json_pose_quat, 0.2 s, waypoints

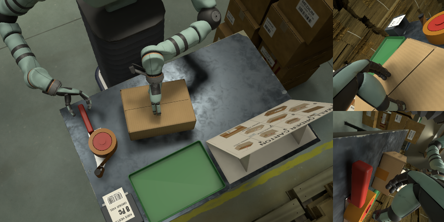R 341 -333 890, 90 -1 -44, 1 100 0, 50, tips 12 8 104, 18 70 105, 4 70 105. L 456 -70 916, 1 -1 -100, -96 28 -1, 59, tips 13 -4 104, 17 -75 106, 4 -77 105. Base. Camera 912 -281 2092, -32 19 -93, 46 89 2
{"right": {"position": [0.341, -0.333, 0.890], "rotation": [0.530, 0.006, 0.848, -0.004], "gripper": 0.050, "thumb": [0.012, 0.008, 0.104], "index": [0.018, 0.070, 0.105], "middle": [0.004, 0.070, 0.105]}, "left": {"position": [0.456, -0.070, 0.916], "rotation": [0.002, -0.602, 0.799, -0.005], "gripper": 0.059, "thumb": [0.013, -0.004, 0.104], "index": [0.017, -0.075, 0.106], "middle": [0.004, -0.077, 0.105]}, "base": [0.000, 0.000, 0.000]}

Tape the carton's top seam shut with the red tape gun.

{"right": {"position": [0.350, -0.331, 0.868], "rotation": [0.530, 0.013, 0.848, -0.008], "gripper": 0.040, "thumb": [0.012, 0.013, 0.105], "index": [0.018, 0.066, 0.105], "middle": [0.004, 0.065, 0.105]}, "left": {"position": [0.455, -0.070, 0.909], "rotation": [0.003, -0.602, 0.798, -0.004], "gripper": 0.062, "thumb": [0.012, -0.003, 0.104], "index": [0.018, -0.077, 0.105]}}
